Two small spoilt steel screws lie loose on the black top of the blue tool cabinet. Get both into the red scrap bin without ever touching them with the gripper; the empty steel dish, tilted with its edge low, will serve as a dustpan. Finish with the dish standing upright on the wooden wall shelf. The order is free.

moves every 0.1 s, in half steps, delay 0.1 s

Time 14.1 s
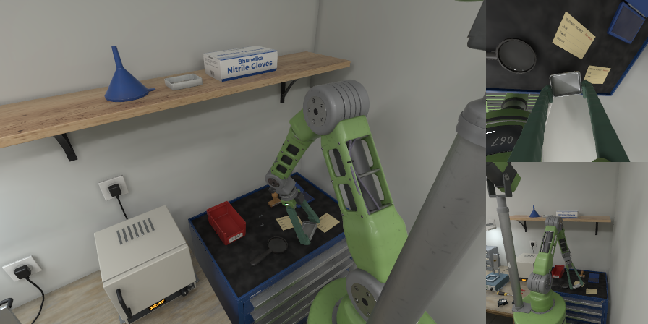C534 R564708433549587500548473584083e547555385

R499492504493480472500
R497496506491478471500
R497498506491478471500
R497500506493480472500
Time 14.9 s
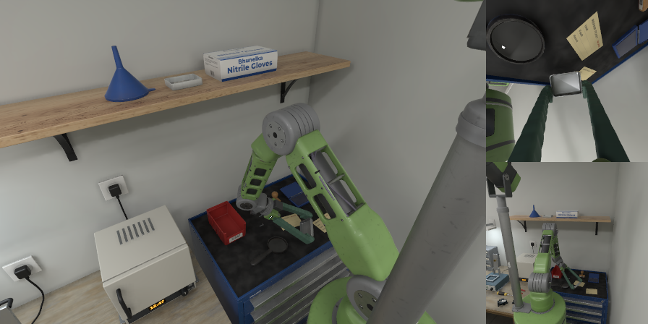C534 R563706435580559512506472596083e525572391

R497500506493478472500
R499498504493480472500
R497498506493480472500
R496500507491480471500
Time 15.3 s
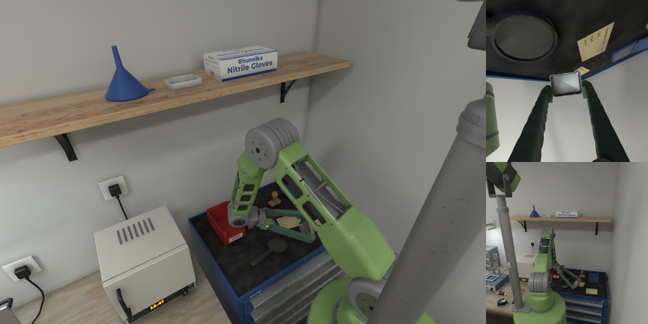C534 R563706437588541522485479597083e514582392

R497502506491480471500
R499506504493478472500
R500512503492478474500
R500512500492482476500
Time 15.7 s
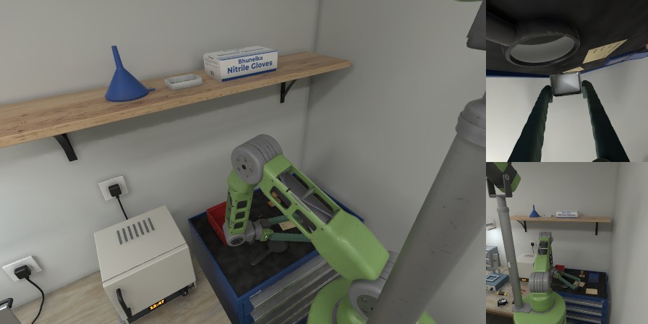C534 R562708438591523535466491594083e505595393

R500512500495486479500
R500510500496488483500
R501508501497490489500
R500504500497496494500
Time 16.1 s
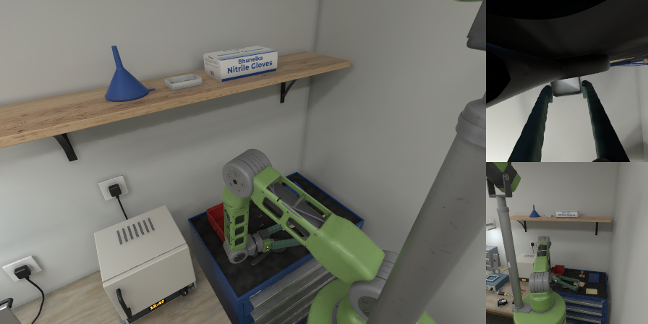C534 R562710438589513543457499590083e500604392

R500500500
R500500500500500500500
hold
hold
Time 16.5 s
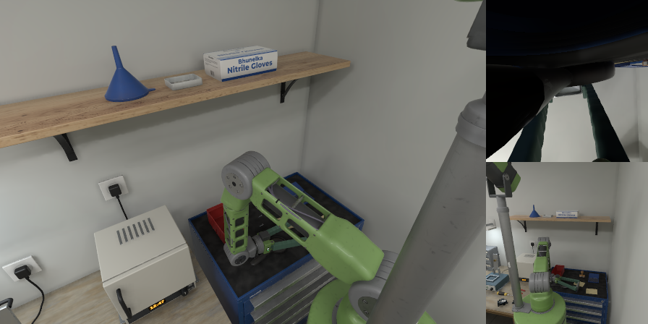C534 R562710438589512543456500590083e500604392

R500508500501500499500
R500514500501500499523
R500510500
R500506500500500500500
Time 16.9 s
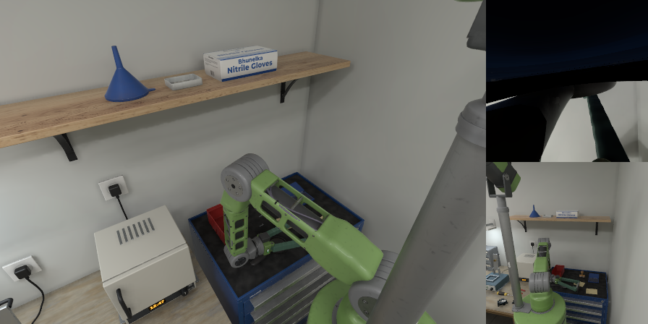C534 R562711438590511543457500590083e499607393

hold
hold
hold
R500498500
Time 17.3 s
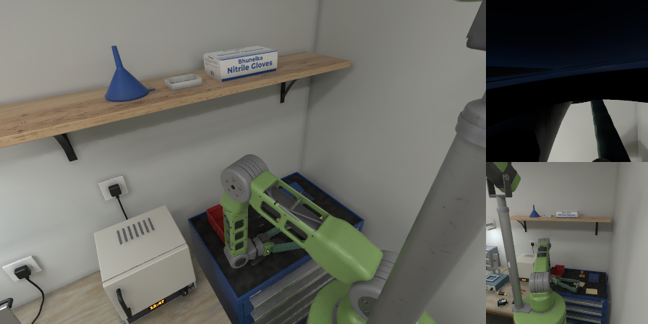C534 R562712438590511543457500590107e499607393

hold
hold
R500502500497500506500
R501502501494500513500
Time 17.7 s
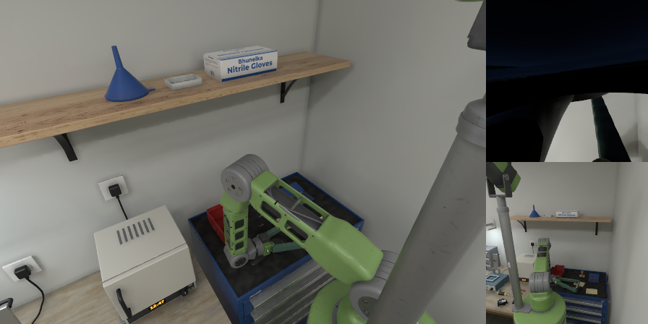C534 R562712438589513543457500590107e500606393

R501500501488500522500
R503502500486500528500
R503502500486500530500
R503502503485500532500
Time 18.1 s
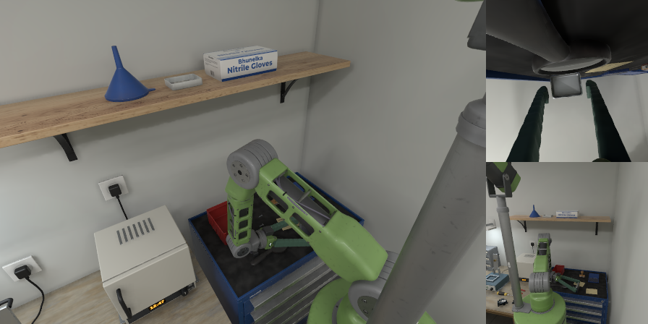C534 R563712438585534541456500590107e507590391

R503504503483500533500
R504504501483502533500
R501502501483502533500
R501502501483500533500
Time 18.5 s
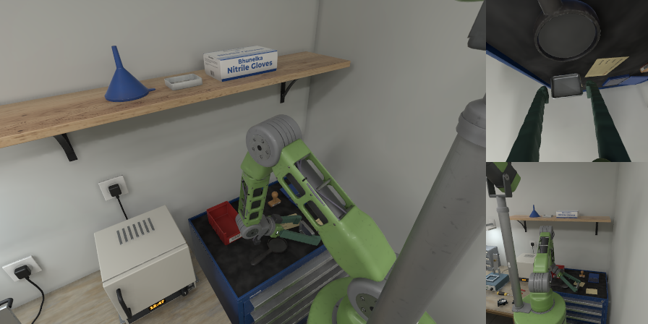C534 R564713438573559535456500590107e521572389

R501502501483500533500
R501502501483500533500
R503502500483502533500
R503502500485502532500
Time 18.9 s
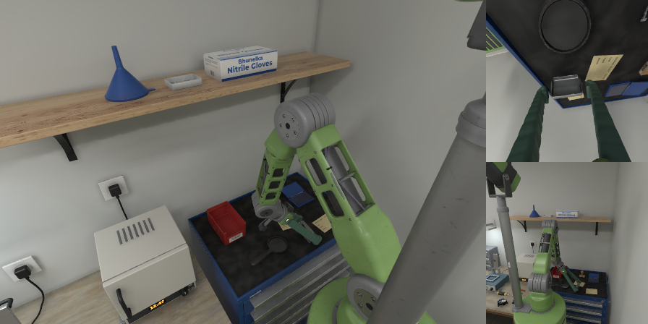C534 R564714439555579526457500590107e538559386

R501502501485500532500
R501500501483500533500
R501500501483500533500
R501500501483500533500
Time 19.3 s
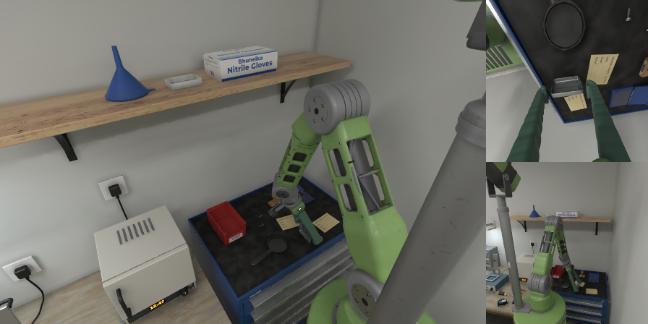C534 R564714439533593516457500590107e554552383

R500500500483500533500
R500500500485500532500
R500502500485500532500
R500500500483498533500
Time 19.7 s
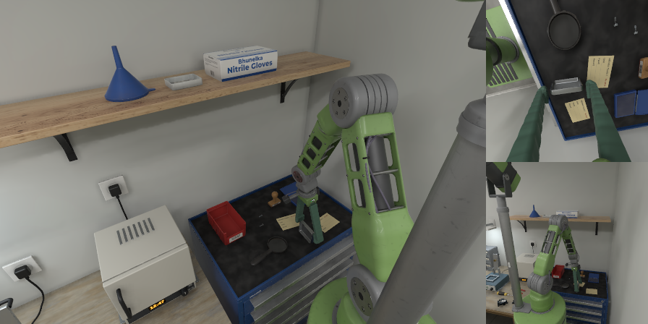C534 R565714439509599504457500590107e566550384

R500500500483498533500
R500500500485500532500
R499500501487500529500
R499500501489500525500
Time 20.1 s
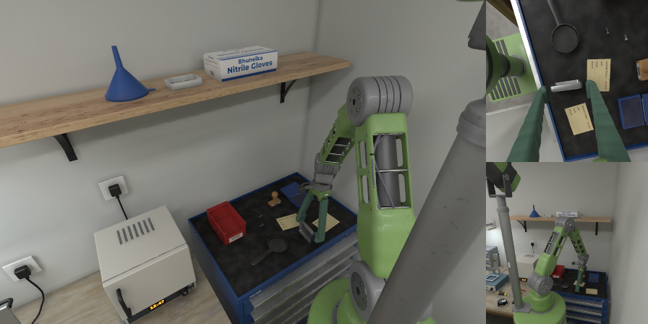C534 R565714439485599493457500590107e576553389

R499500499491500519500
R500500500494498513500
hold
hold
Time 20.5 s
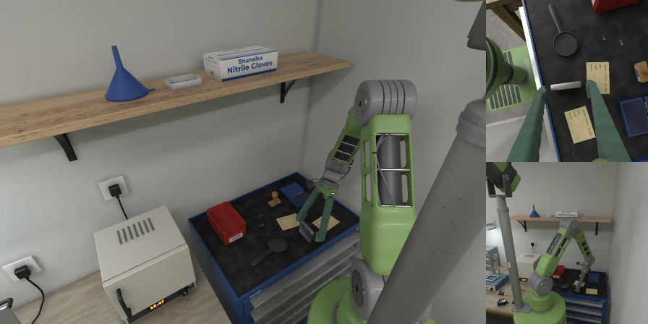C534 R565714439475596488456500590107e581556393

hold
R499500499500500500463
hold
hold
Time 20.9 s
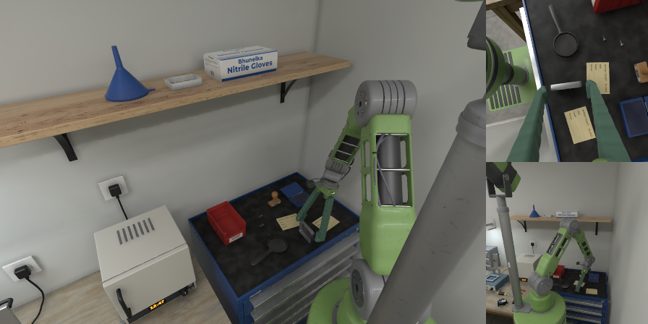C534 R565714439475596488456500590107e581556393

hold
hold
hold
hold
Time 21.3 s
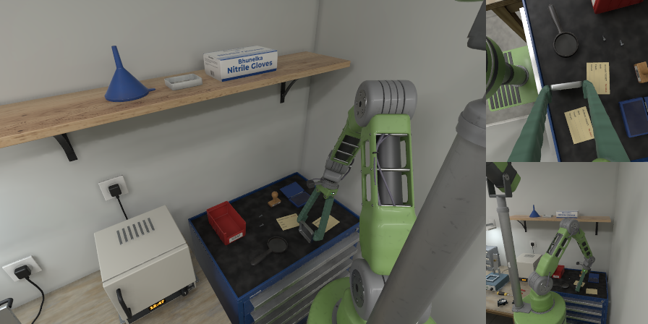C534 R565714439475596488456500590088e581556393

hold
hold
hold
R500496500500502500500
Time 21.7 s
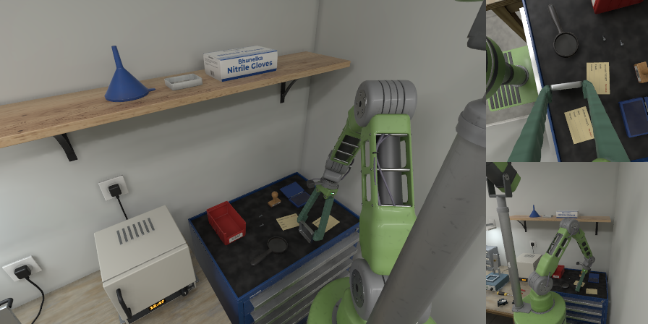C534 R565714439475596488456500590087e581556393

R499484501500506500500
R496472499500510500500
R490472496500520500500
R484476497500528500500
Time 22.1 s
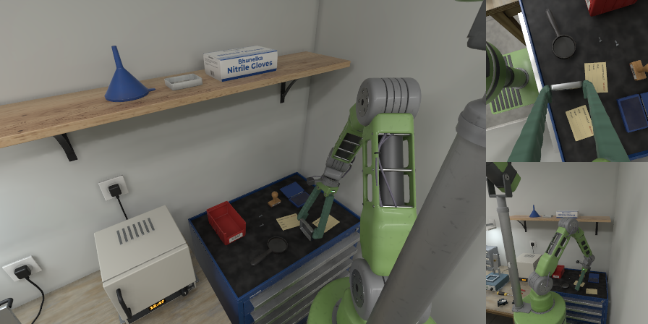C534 R564709439475596490465500594088e580553389

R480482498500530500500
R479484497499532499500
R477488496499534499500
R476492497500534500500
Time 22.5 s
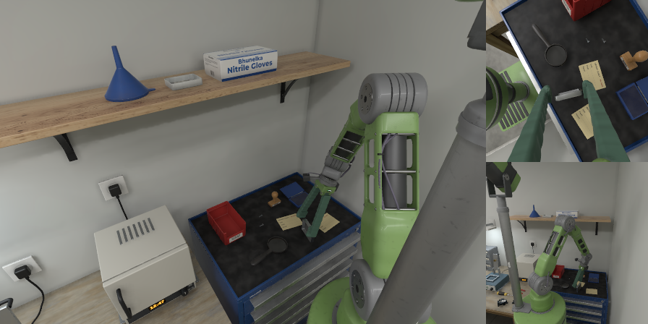C534 R559705438474597497489501599088e578549383

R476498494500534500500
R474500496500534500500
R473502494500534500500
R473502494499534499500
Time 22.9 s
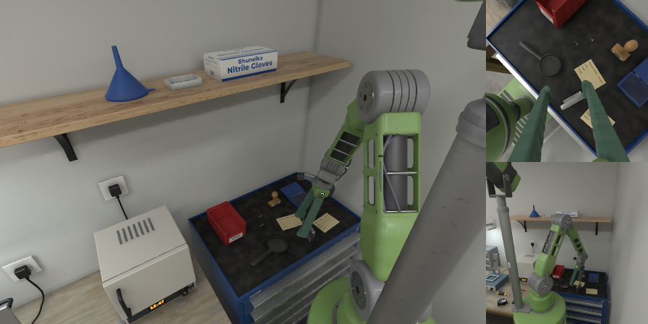C534 R553705437474597504515500599078e575546379

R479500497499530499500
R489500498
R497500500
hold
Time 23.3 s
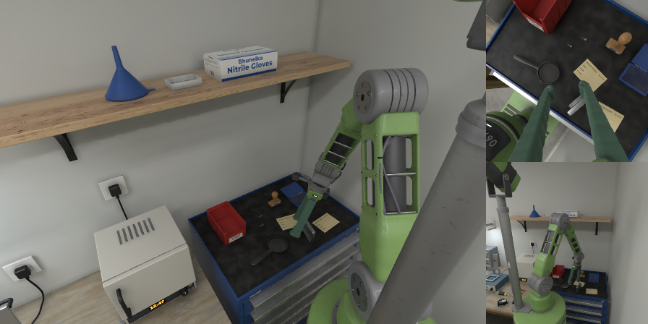C534 R550705437476597506529501596070e573545377

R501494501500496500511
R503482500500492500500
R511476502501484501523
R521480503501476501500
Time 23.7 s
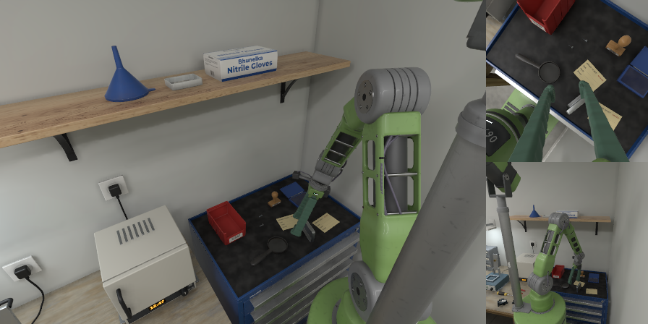C534 R551702437475597505522500598074e574545375

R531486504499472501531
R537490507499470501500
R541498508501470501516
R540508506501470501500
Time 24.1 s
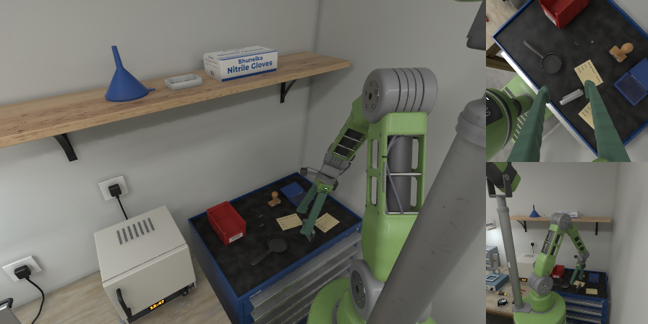C534 R559700438473596500500500600106e578546377

R537514507500474500500
R533514508500480500500
R524512503500484500500
R519508503500488500500
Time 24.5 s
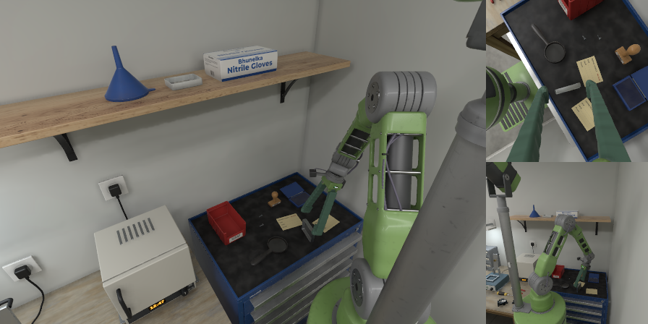C534 R566703439473596495483500598106e582549383

R511506502500492500500
hold
hold
hold
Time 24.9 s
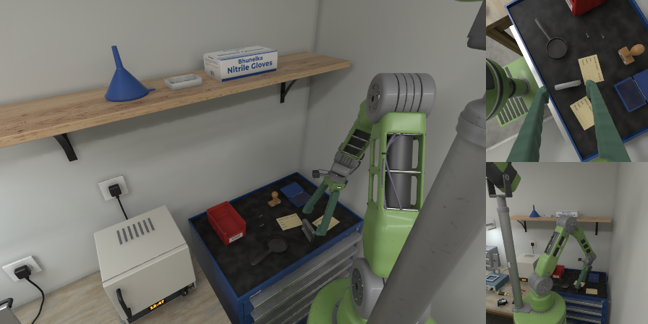C534 R568704439473596494479500598106e583550384

R499512501501496499500
R499526501501492499500
R499534501500488500500
R500536503500486500500
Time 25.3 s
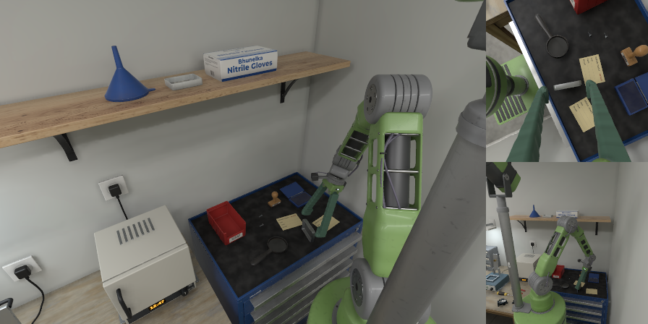C534 R568708440473596493474500596106e583552388

R501532501500488500500
R500524500501492499500
R500512500501496499500
hold
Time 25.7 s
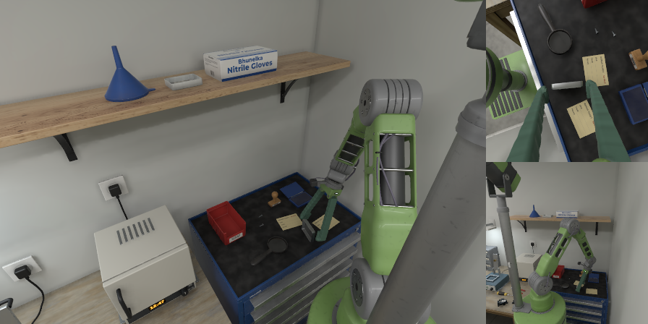C534 R568714440474596491467500594106e583555392

hold
R500500500500500500464
hold
hold
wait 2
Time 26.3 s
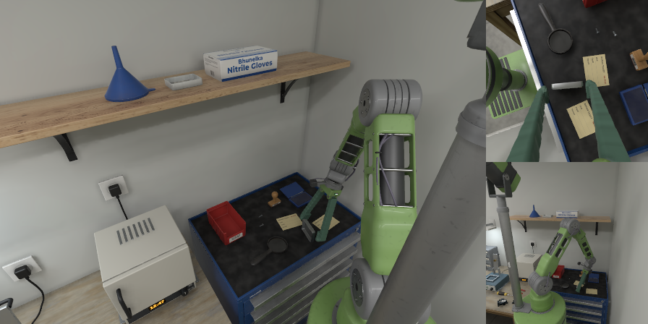C534 R568714440474596491467500594098e583555392

hold
hold
hold
hold
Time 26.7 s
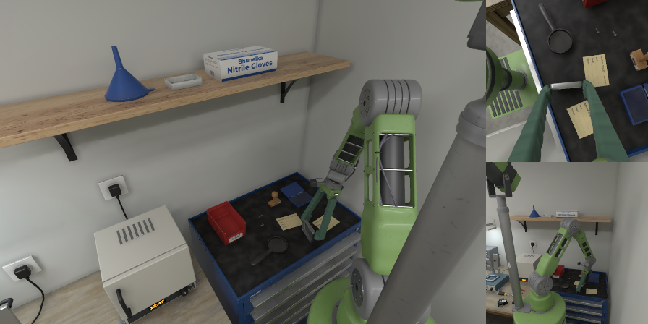C534 R568714440474596491467500594087e583555392

hold
R499496501500502500500
R497484500500506500500
R494472497500510500500
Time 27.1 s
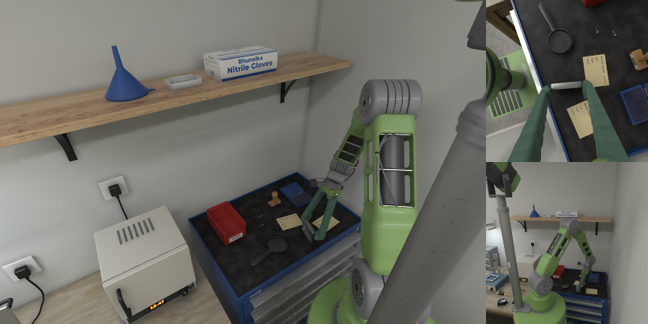C534 R568713440474596491468500595087e582554391

R487470496500518500500
R481474497500526500500
R476480497499532499500
R474484496497534500500
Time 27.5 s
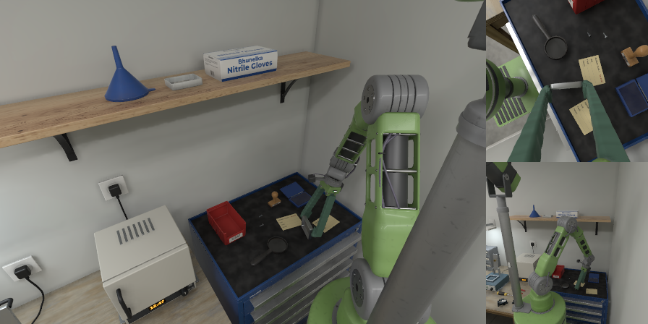C534 R564707440474596496484500599087e580550384

R471488496500534500500
R471494493500534500500
R468498493500534500500
R467502495500534500500
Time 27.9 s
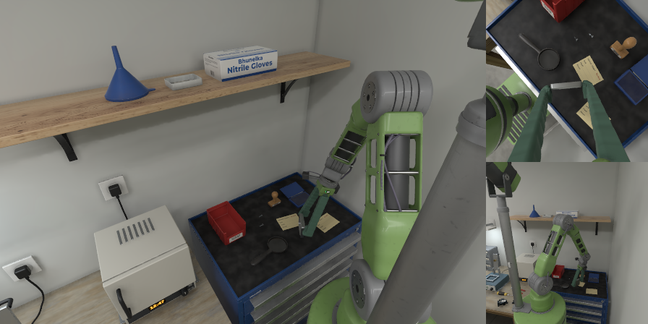C534 R558705438474597503511500599087e577547379

R469502496500534500500
R468502493499534501500
R468502493499534501500
R468502493500534500500
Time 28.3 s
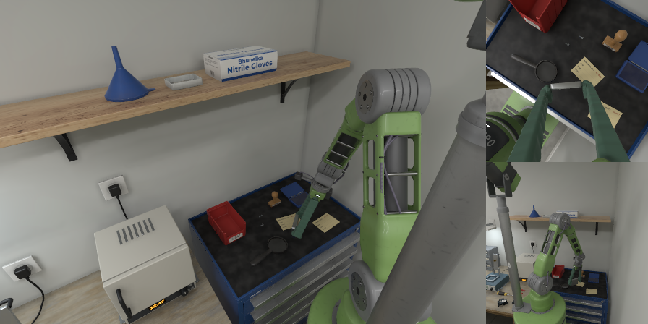C534 R551706437476597509537501593087e573545376

R467502495499534499500
R468502493499534499500
R467502495500534500500
R468500493500534500500
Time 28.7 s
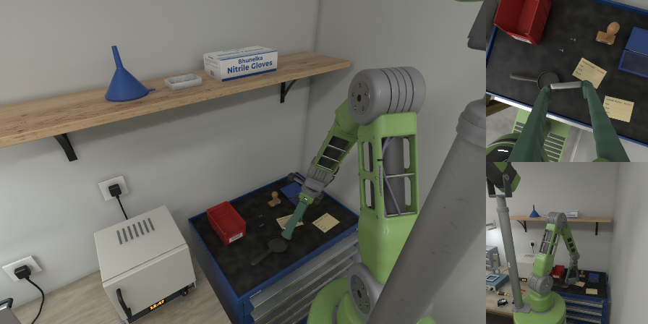C534 R544706436481597514560500580087e567544373

R468500493500534500500
R470502494499532501500
R474502496499528501500
R480500495500522500500
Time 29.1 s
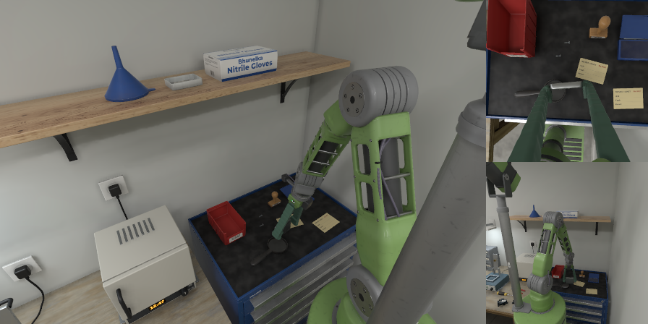C534 R537707434485597519578500563087e563544371

R486500498500516500500
R489500498500512500500
R494500500500508500500
hold
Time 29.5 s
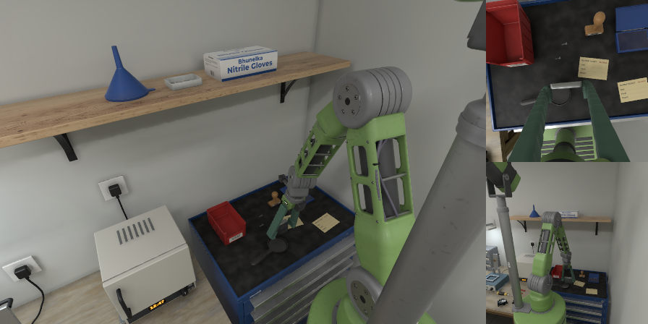C534 R534707434488597520585499553087e560543370

hold
R500500500
R497500500
R483502509
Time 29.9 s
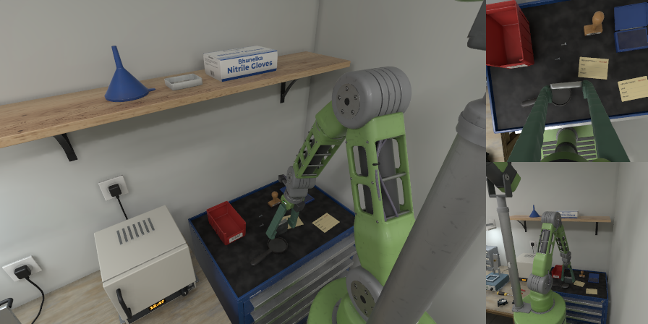C534 R534707434488597520585500552087e560544371

R469506523
R461514535
R460520542
R464524546
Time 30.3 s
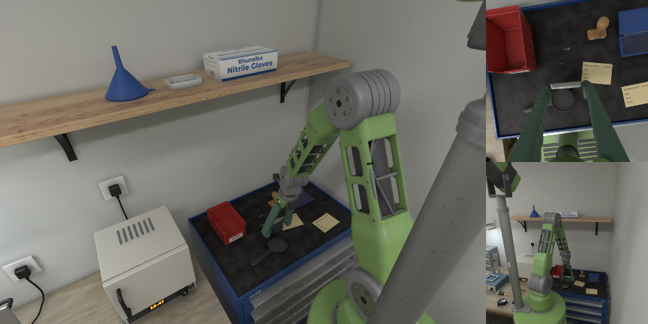C534 R527709440489597520585499552087e555548377

R467524548
R467514551
R466504553
R465500554
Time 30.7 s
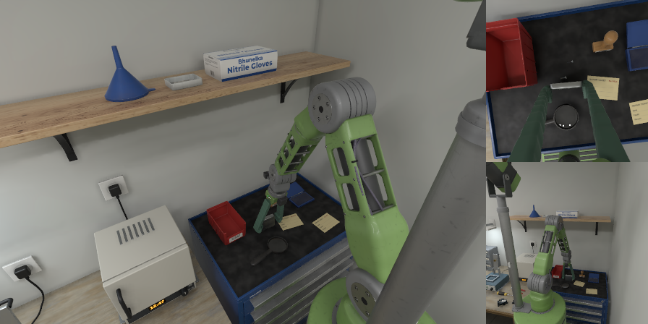C534 R520713451488597520585500552087e551554385

R465500554
R466500556
R467498554
R466500553
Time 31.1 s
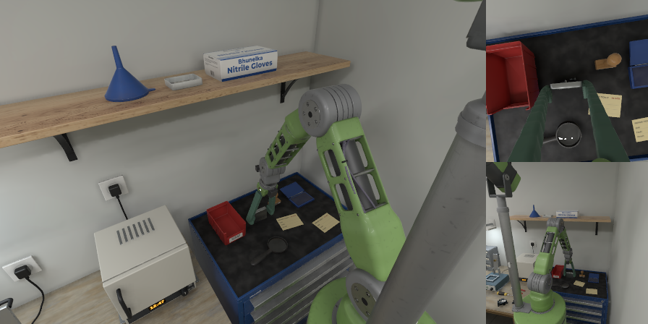C534 R512713463488597520585499552087e547559391

R465500554
R466500556
R466500556
R466500556
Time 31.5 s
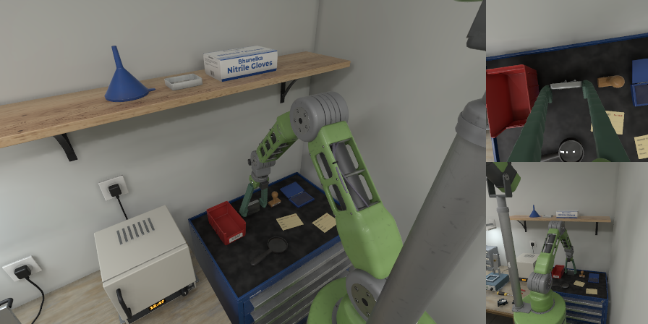C534 R505713475488597520585500552087e543566397

R466500553
R469500550
R471498547501500501500
R476498538
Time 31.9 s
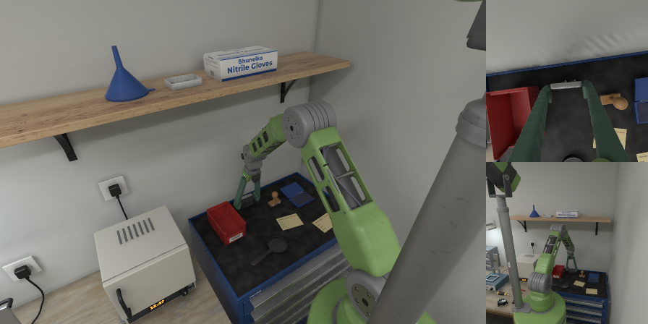C534 R497713487488597520585499553087e540574403

R484500526
R492500512
hold
hold
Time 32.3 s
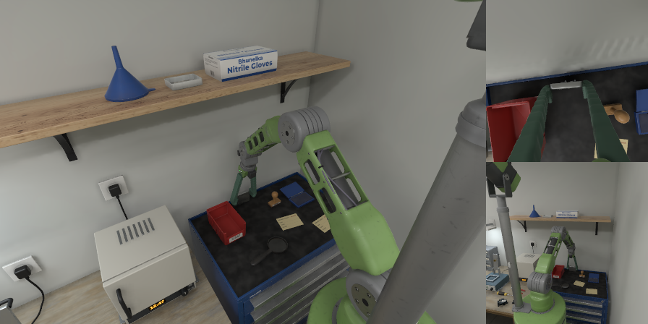C534 R494713492488597520585500553087e539576405

hold
hold
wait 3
R495500506500504500500
R491500513500506500500
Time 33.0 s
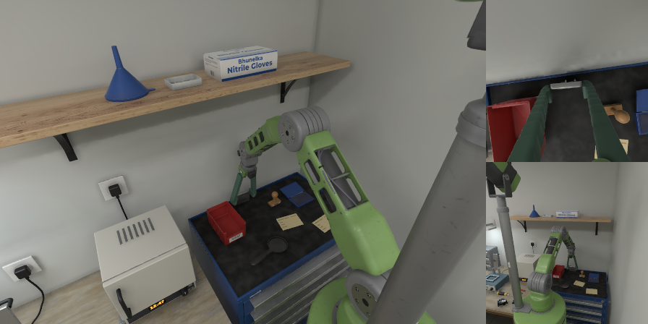C534 R494713492488597520585500552087e538577405

R492502515500504500500
R496502513501502501500
R503502511503500503500
R509502511503500503500
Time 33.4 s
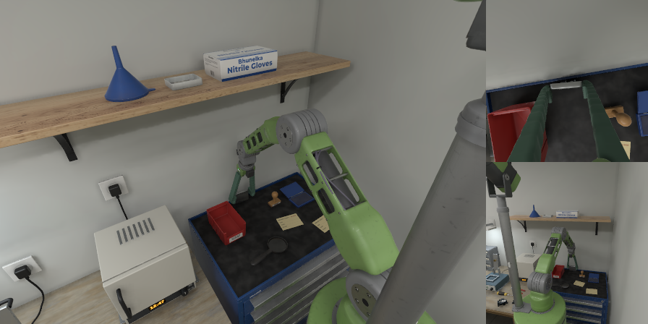C534 R493714495488597521587500550087e538579406

R509500511504500501500
R509502514506500503500
R511502512506498503500
R512502511506498503500
